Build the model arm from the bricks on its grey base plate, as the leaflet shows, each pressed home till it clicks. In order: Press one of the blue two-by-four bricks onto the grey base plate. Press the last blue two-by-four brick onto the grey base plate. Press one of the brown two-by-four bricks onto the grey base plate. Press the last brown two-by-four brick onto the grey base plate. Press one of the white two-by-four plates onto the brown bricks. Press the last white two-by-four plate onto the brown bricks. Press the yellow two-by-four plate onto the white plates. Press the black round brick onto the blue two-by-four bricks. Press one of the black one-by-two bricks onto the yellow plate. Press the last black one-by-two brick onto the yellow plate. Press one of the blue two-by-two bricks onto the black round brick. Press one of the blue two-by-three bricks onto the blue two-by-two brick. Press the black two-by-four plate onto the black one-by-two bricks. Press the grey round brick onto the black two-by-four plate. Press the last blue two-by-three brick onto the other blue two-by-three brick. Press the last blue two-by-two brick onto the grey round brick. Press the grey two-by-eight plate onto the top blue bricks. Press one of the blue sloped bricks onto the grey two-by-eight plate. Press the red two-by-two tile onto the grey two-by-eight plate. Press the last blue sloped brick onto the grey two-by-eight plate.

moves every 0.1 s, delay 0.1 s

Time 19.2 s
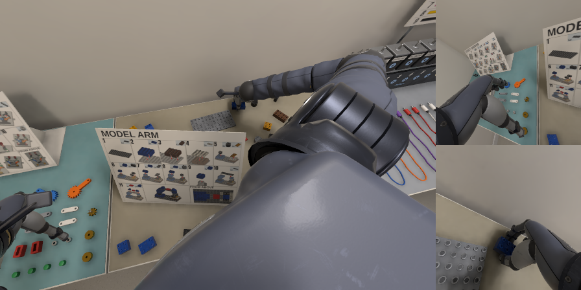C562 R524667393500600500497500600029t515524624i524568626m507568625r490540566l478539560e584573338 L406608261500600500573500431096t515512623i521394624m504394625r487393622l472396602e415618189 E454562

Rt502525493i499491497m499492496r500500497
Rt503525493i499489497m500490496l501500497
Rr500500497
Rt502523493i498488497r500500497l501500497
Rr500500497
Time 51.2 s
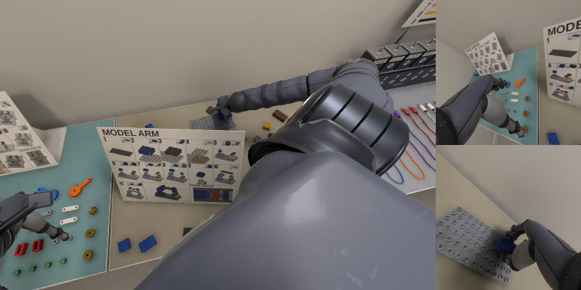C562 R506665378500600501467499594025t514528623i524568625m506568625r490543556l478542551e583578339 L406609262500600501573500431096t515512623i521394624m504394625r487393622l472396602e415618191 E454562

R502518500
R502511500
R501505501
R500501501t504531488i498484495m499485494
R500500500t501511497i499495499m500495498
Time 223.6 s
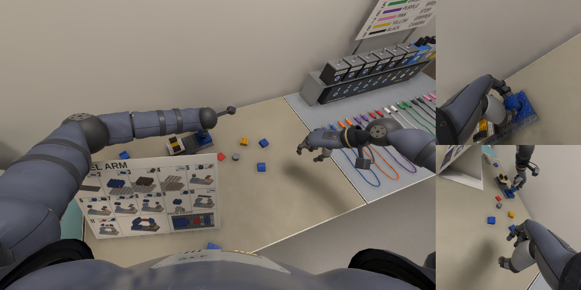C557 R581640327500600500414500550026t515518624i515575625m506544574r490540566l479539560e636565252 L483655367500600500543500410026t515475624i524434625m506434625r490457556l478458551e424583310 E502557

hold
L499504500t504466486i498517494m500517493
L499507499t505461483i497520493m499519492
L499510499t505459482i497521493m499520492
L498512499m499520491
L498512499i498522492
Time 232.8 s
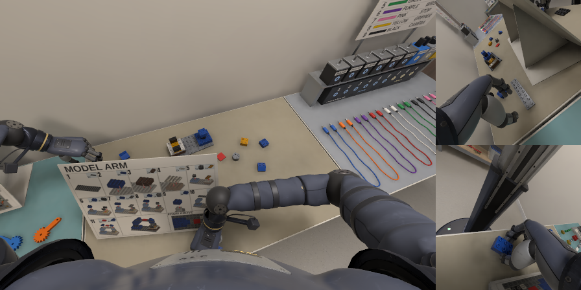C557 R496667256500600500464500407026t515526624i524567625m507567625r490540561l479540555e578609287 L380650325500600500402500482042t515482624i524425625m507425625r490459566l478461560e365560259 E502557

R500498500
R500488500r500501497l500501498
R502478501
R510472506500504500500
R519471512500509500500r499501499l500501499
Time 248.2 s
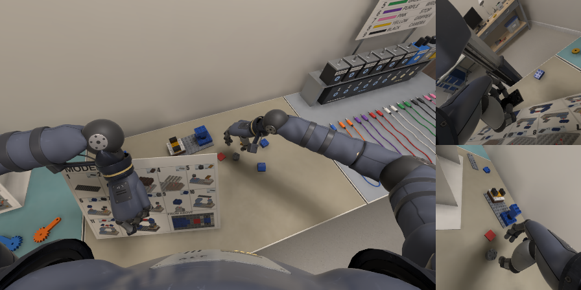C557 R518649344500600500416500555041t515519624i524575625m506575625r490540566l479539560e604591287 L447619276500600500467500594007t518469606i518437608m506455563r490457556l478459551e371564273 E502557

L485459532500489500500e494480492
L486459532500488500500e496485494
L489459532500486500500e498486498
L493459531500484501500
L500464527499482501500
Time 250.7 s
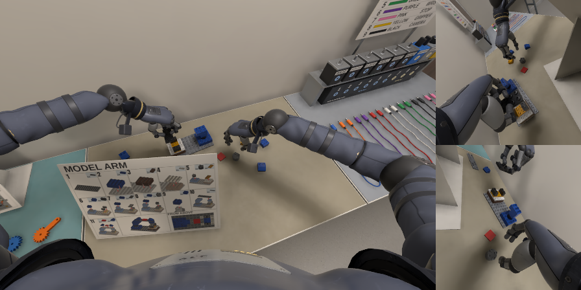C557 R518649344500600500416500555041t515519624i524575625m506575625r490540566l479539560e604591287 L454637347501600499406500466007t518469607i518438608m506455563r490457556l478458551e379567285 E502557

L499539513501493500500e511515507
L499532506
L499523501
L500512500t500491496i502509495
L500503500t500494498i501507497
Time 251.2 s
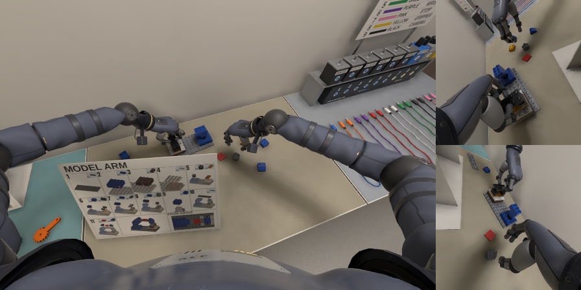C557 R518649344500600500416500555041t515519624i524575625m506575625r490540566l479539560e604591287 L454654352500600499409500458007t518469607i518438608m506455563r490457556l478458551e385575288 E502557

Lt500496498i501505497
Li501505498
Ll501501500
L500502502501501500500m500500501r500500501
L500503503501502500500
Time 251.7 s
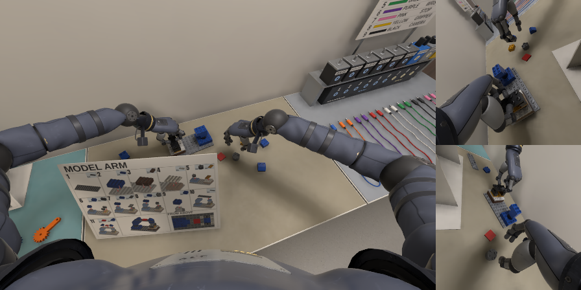C557 R518649344500600500416500555041t515519624i524575625m506575625r490540566l479539560e604591287 L454654352500600500409500459007t518469607i518438608m506455563r490457556l478458551e385575288 E502557

L500503502
L501502501
L501502501
L500502501
L499502500
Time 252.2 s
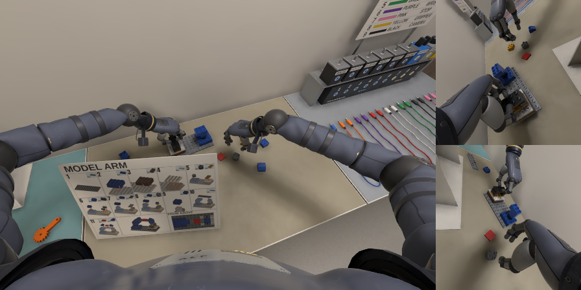C557 R518649344500600500416500555041t515519624i524575625m506575625r490540566l479539560e604591287 L455656353500600501408501460007t518469607i518438608m506455564r490457557l478459551e386577289 E502557

L499503500
Lt499494498i501505497
Li501506497m500500499r500500499
Lt499493497i501507496
Lt500492497i502508496
L500501500t500490496i502510495
L500499501
L501498501
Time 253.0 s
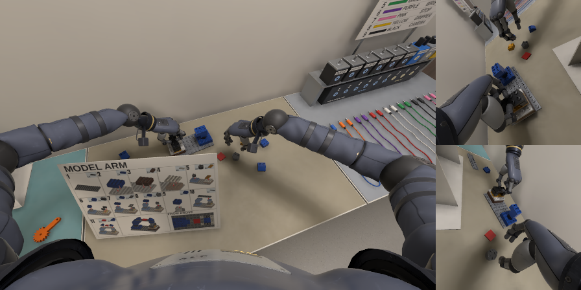C557 R518649344500600500416500555041t515519624i524575625m506575625r490540566l479539560e604591287 L454656353500600501408501460007t518469607i518438608m506455563r490457556l478459551e386577289 E502557

L501500500t500492497i502508496l500499500
L500503499t500495498i501505497r500499499
L499505499r500499500
L499508498499500500500i501506497
L499510498t499494498i501507497
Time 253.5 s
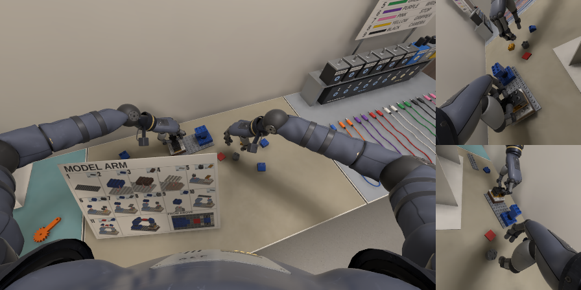C557 R518649344500600500416500555041t515519624i524575625m506575625r490540566l479539560e604591288 L454656354501600501408501460007t518469606i518437607m506455563r490457556l478458551e386577289 E502557

L499513498t500492497i502508497
L498512498i502509496
L498513498t501490497
Li501510497
Lt501490497
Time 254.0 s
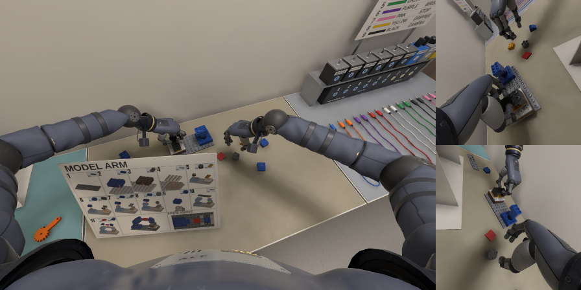C557 R518649345500600500416500555041t515519624i524575625m506575625r490540566l479539560e604592288 L454657354501600501409501460008t517469605i518437607m506455563r490457556l478458551e387578290 E502557

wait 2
L499509498
L499505499
L500503499
L500501499t500492497i501507497
L500500499t500497499i500502499
Lt500501499i500499499
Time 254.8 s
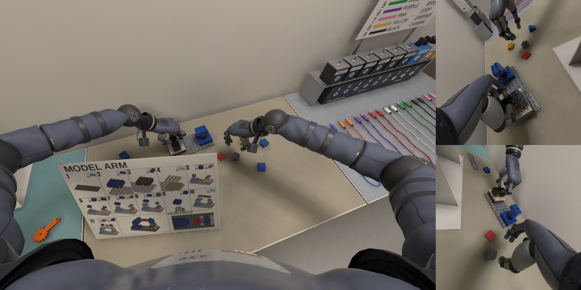C557 R518649344500600500416500555041t515519624i524575625m506575625r490540566l479539560e604591287 L455657354501600500408501460007t517469606i518437607m506455563r490457556l478458551e387578289 E502557

Lt500502500i500498500
L500499500t500502500i500498500
L500499500
Lm500500502r500501501l500501501
R500502499t500498500i500502500m500502500 L500498500m500501506r500500503
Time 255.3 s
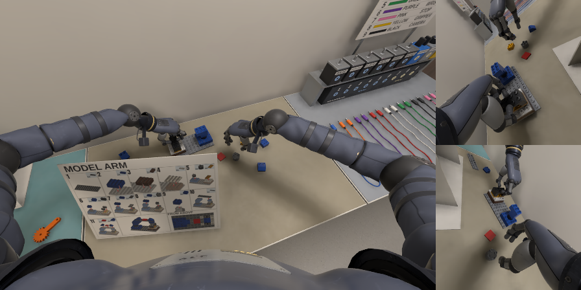C557 R518649344500600500416500555041t515519624i524575625m506575625r490540566l479539560e604591287 L455657353500600500408500460010t517471606i518435607m506455563r490457556l478458551e386578289 E502557

R502511497 L500489500t500501500r500501504l500501504
R503520495 L499478499i500499500m500500506r500503505l501503505e493486499
R503523495500499500500 L494468497500501500500m500500506r500502506l501502506e488481495
R502521496 L487464494500502500500e484480490
R501512498 L474469488500503500500r500500502l500500503
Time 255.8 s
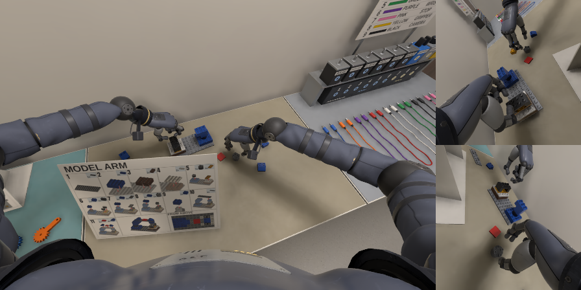C557 R519657342500600500416500554045t515517624i524577625m506577625r490540566l479539560e603594285 L453646353500600500408501461011t517472606i518434607m506456572r490460563l479461557e383573288 E502557

L462476482500504500500t499505500i499496500m500500501r500500502
R499500500 L457482479500504500500t499507500i499493500
L456486477499504500500
L456489477499504500500
L455492477499503500500
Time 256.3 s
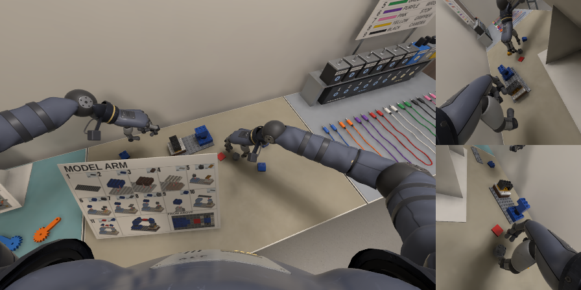C557 R519659342500600500416500554045t515517624i524577625m506577625r490540566l479539560e603595285 L432634342500600501406500467021t517478606i517428607m506456574r490459566l478461559e372564273 E502557

L455495476499503500500
L455496475500503500500
L455498474500502500500
L456500473
L458503472499502500500
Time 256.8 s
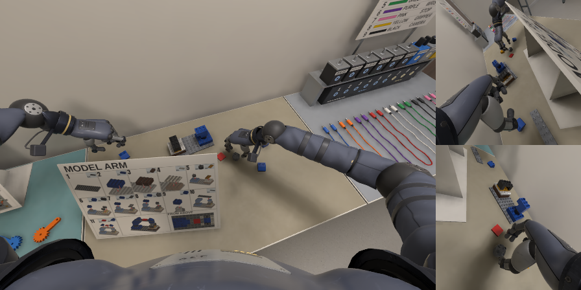C557 R519659342500600500416500554045t515517624i524577625m506577625r490540566l479539560e603595285 L407632328500600501404501472022t517479606i517427607m506456574r490459566l478461559e364557255 E502557

L459505471
L460507469500502501500
L463510466500502501500
L467514463
L471517462499502500500
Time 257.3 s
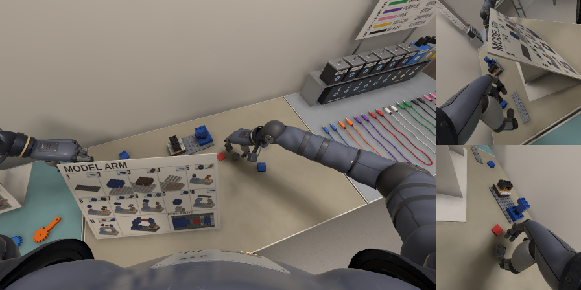C557 R519659342500600500416500554045t515517624i524577625m506577625r490540566l479539560e603595285 L385636311500600501403500475022t517479606i517427607m506456574r490459566l478461559e362549241 E502557

L476517465
L482516470500501500500
L487515476500501500500
L490512482
L495507490
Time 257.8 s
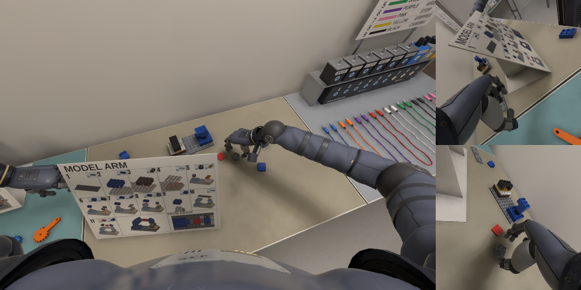C557 R519659342500600500416500554045t515517624i524577625m506577625r490540566l479539560e603595285 L375645294500600500403500477022t517479606i517427607m506456574r490459566l478461559e362544235 E502557

hold
L500500500
hold
R500501499
R500505499
R501510500500499500500
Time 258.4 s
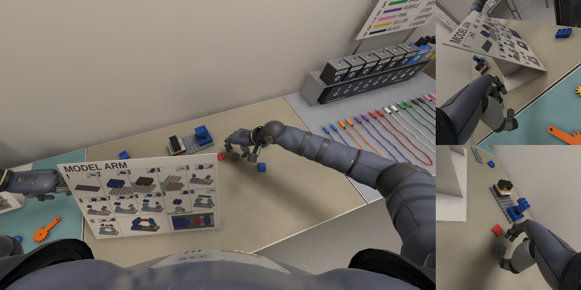C557 R519660342500600500416500554045t515517624i524577625m506577625r490540566l479539560e603595285 L374646293500600500403500477022t517479606i517427607m506456574r490459566l478461559e362544235 E502557

R501513500
R500514500
R500512500
R500508500
hold
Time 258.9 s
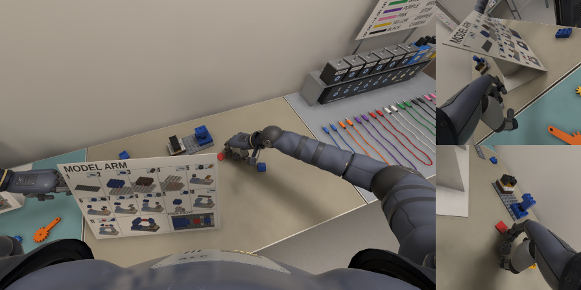C557 R520666342500600500415500553045t515517624i524577625m506577625r490540566l479539560e601597284 L374646293500600500403500477022t517479606i517427607m506456574r490459566l478461559e362544235 E502557

hold
Rt500504500i500496500m500496500
Rt500505500i500495500m500495500
Rt500505500i500495500m500495500
Rt500504500i500495500m500495500
Rt500503500i500495500m500495500
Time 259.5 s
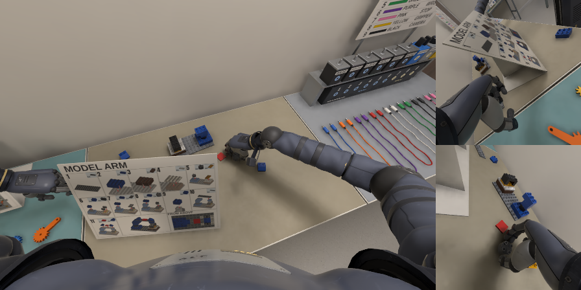C557 R519667342500600500415500553036t515521624i524572625m506572625r490540566l479539560e601598284 L374646293500600500403500477022t517479606i517427607m506456574r490459566l478461559e362544235 E502557

Rt500503500i500495500m500495500
Rt500503500i500495500m500495500
Rt500504500i500495500m500495500
Rt501500500i500499500m500499500
Rt501509498i499496498m500497498r500500499l500500499
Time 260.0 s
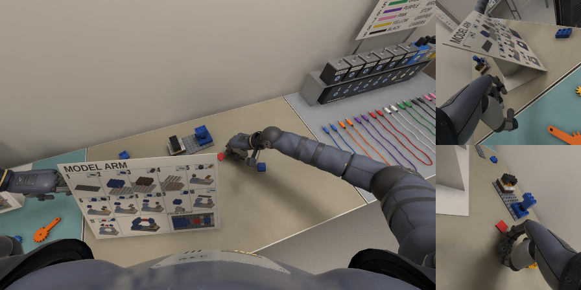C557 R519667342500600500415500553027t515524624i524566626m506566626r490540566l479539560e601598284 L374646293500600500403500477022t517479606i517427607m506456574r490459566l478461559e362544235 E502557

Rt502519495i498492497m500493496r500500497l500500497
Rt502525492i498489496m500489495l501500497
Rr500500497
Ri499488497r500500497l501501497
hold
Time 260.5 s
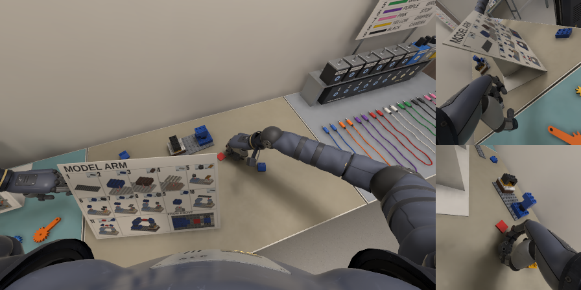C557 R520667342500600500415500553024t515526624i524565625m507565624r490540563l479539557e601598284 L374646293500600500403500477022t517479606i517427607m506456574r490459566l478461559e362544235 E502557

Rr500500497l500500498
Rm499489496r500500497l500500498
R500498500
R500491500r500501497l500501498
R500482500
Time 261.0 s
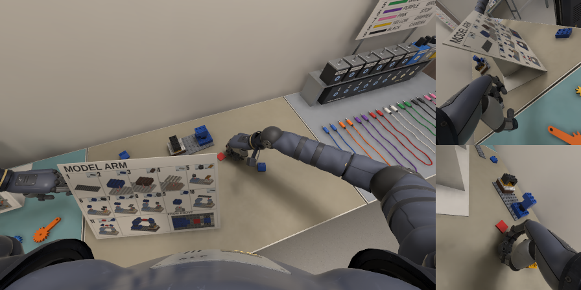C557 R519666342500600500415500553024t515526624i525565625m506566625r490540559l479540553e601598284 L374646293500600500403500477022t517479606i517427607m506456574r490459566l478461559e362544235 E502557

R501480500
R500482500r499501499l500501499
R500488500
hold
Rt501522493r500502499l500501499
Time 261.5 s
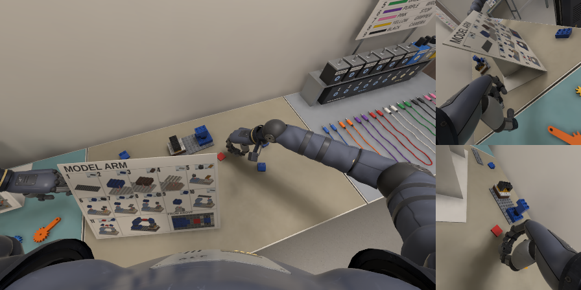C557 R519658342500600500415500553024t515526624i525565625m506566625r490542557l478541552e604595285 L374646293500600500403500477022t517479606i517427607m506456574r490459566l478461559e362544235 E502557

hold
Re501496502
Re503488507
R500500500e504480513
Re503476515
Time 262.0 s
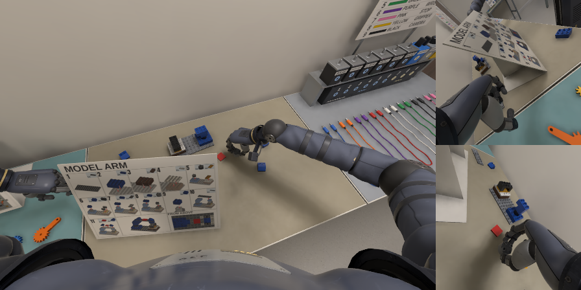C557 R519658342500600500415500553024t515526624i525565625m506566625r490543556l478542551e604592286 L374646293500600500403500477022t517479606i517427607m506456574r490459566l478461559e362544235 E502557

Re502475515 Le500502497
Re501475515
Re499476515
Re497475515
Re495477514
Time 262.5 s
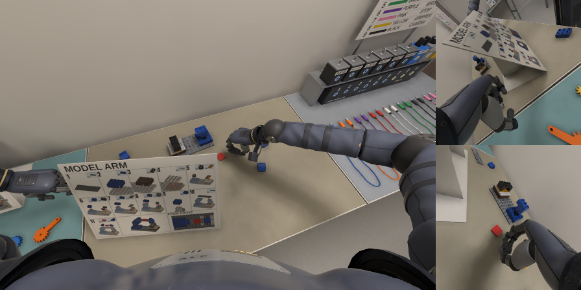C557 R520658342500600500415500553024t514526624i525565625m506566625r490543556l478542551e605579294 L374646293500600500403500477022t517479606i517427607m506456574r490459566l478461559e362545235 E502557

Re494476514
Re494479512
Rt503522493i497488496
hold
hold
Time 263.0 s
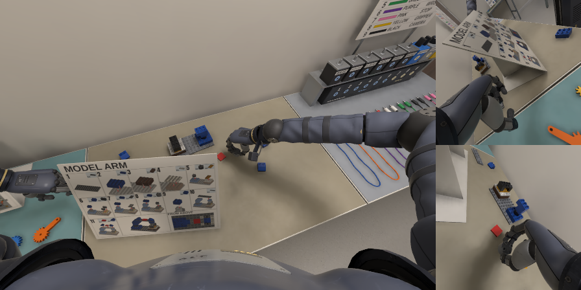C557 R520658342500600500415500553024t515526624i524565625m506566625r490543556l478542551e602569300 L374646293500600500403500477022t517479606i517427607m506456574r490459566l478461559e362545234 E502557

R495492504500498500500
R488484509500496501500
R479479515500495500500
R471479519500495500500
R464479521500496500500e469488518
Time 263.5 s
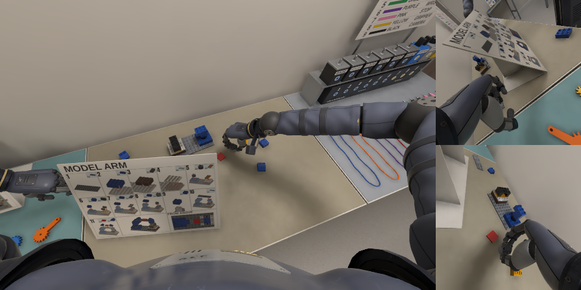C557 R514652346500600500413500549024t515526624i523565625m506565625r490543556l478542551e598564304 L373646293500600500403500477022t517479606i517427607m506456574r490459566l478461559e362545235 E502557

R460480522500499500500e465492517
R458482521500504500500e462494516
R457485519500508500500e460496514
R455487518501512500500e459498511
R454488516501515500500e456499509
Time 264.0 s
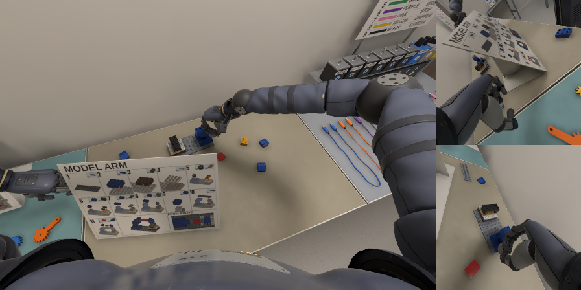C557 R493642357500600499414500551024t515526624i523565625m506565625r490543556l478542551e578560313 L374646293500600500403500477022t517479606i517427607m506456574r490459566l478461559e362545234 E502557

R455490511501516500500e457500506
R457492506501517500500e459502503
R461493499501518501500e463503501
R464494492501518500500e467508498
R468497483500517500500e474518495
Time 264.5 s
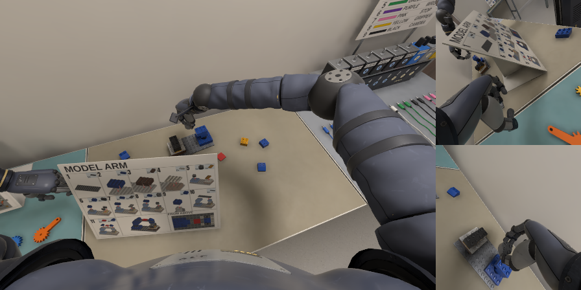C557 R469637362500600500434500575024t515526624i523565625m506565625r490543556l478542551e556560316 L374646293500600500403500477022t517479606i517427607m506456574r490459566l478461559e362545234 E502557

R473502477500516500500e477526493
R481514480501513500500e482533490
R487525486501509500500e485538487
R494527492500505500500e491534487
R498522497e496527488
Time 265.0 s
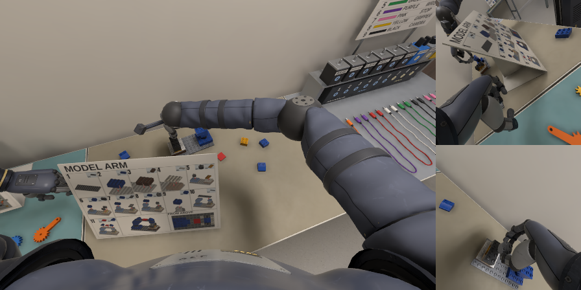C557 R456642353500600500456500590024t515526624i523565625m506565625r490543556l478542551e544575312 L374646293500600500403500477022t517479606i517427607m506456574r490459566l478461559e362545235 E502557

R501513500
hold
hold
hold
R500502500
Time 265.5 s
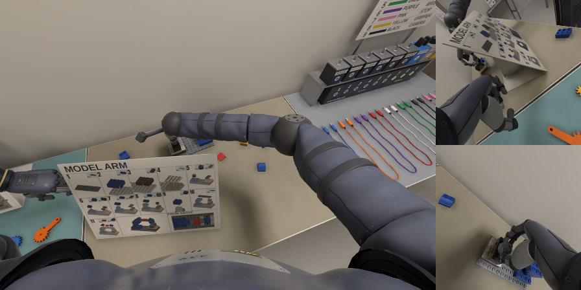C557 R455648352500600500457500590024t515526624i523565625m506565625r490543556l478542551e542582308 L374646293500600500403500477022t517479606i517427607m506456574r490459566l478461559e362545235 E502557

R499504500e498506497
R499504500e499510495
R501503501t501522493m500490496e500509496
hold
R501502501
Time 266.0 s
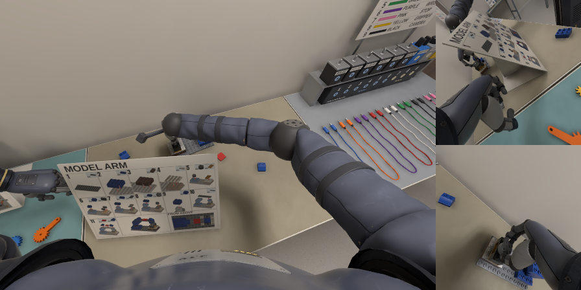C557 R455650352500600500457500590024t515526624i523565625m506566625r490543556l478542551e542585307 L374646293500600500403500477022t517479606i517427607m506456574r490459566l478461559e362545235 E502557

R501502501
R500502500
R500502500
hold
hold
R501504500t504533488i498482494m499484494
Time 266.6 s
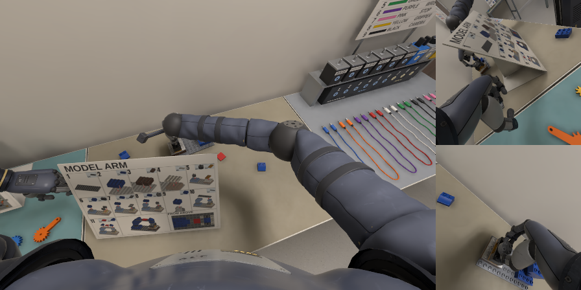C557 R455650353500600500457500590024t514526624i523565625m506566625r490543556l478542551e542586307 L374646293500600500403500477022t517479606i517427607m506456574r490459566l478461559e362545235 E502557

R501506500t504538483i498480492m499482492
R501509500t505539483i497478492m499481492
R501511500 L500500500
R501511501t505539483m500481492
R502512501
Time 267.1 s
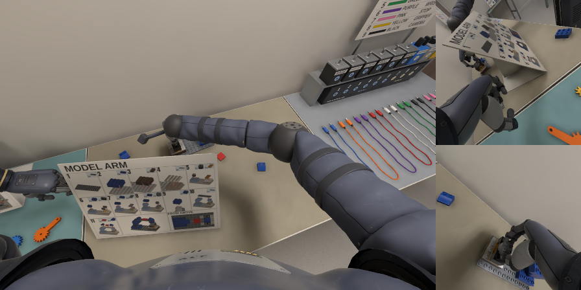C557 R455651353499600501457499590022t514526624i524564625m505565624r490543556l478542551e541586307 L374646293500600500403500477022t517479606i517427607m506456574r490459566l478461559e362545235 E502557

R502512500
hold
hold
R501508500
R501505500
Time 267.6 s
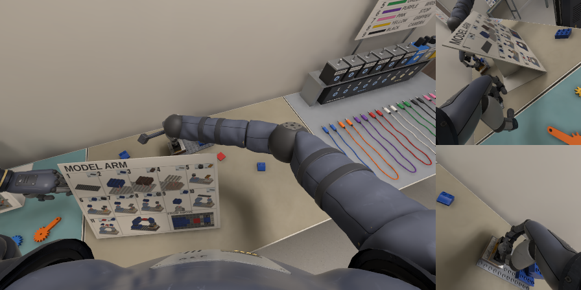C557 R455651353499600501457499590023t514526624i524564625m507565625r490543556l478542551e541587307 L373646293500600500403500477022t517479606i517427607m506456574r490459566l478461559e361545235 E502557

R500503500
R500500500t504531489i498484495m499485494
Rt501511497i499495498m500495498
R500500499t500499500i500501500m500501500
Rt500498500i499502500m500502500
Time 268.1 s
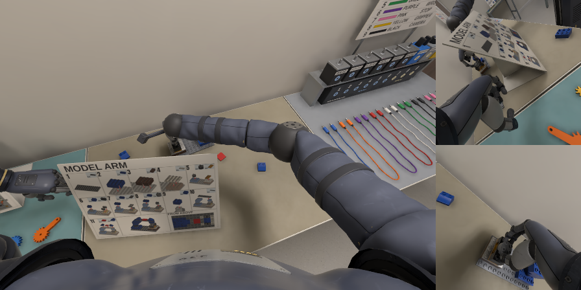C557 R455651353500600500457500590024t515525624i524565625m507565625r490543556l478542551e542586306 L374646293500600500403500477022t517479606i517427607m506456574r490459566l478461559e362545234 E502557

Rt500497500i500503500m500503500
R500500500t500497500i500504500m500504500
Rt500493500i500509500m500509500r500498503l500498503
Rt500495500m500507500r500499503l500499503
Ri500505500m500504500r500498506l501498506
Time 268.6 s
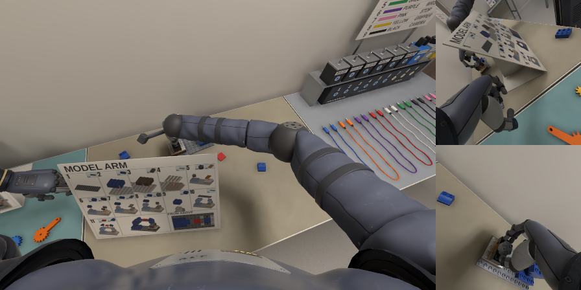C557 R455651352500600500457500590038t514519624i524573625m507573625r490542557l478541552e542586306 L374646293500600500403500477022t517479606i517427607m506456574r490459566l478461559e362545234 E502557

Rr500499503l501499503
Rt501500500 Lt500501502i500499503m500500502
Rr500500502l500500502 Lt501506510i500491512m499499514
Lt503518516i501479517m499488534
Rr500500502 Lt500527514i505472512m499458546
